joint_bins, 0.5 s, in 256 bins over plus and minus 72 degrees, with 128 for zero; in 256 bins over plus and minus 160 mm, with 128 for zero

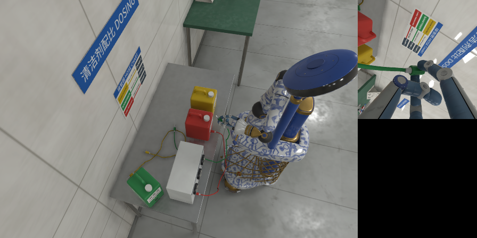R joints -22 -13 64 125 114 -89 -61, 277 243 1310, 95 -25 -17, 16 -5 99, 22, tips 0 29 102, 13 1 149, -15 4 150. Torso joints 584. Base. Camera 202 1005 2559, 21 -49 -85, -96 -29 -8

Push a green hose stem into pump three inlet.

121 157 142 136 139 127 158 13 128 128 128 128 128 128 128 128 128 127 128 128 128
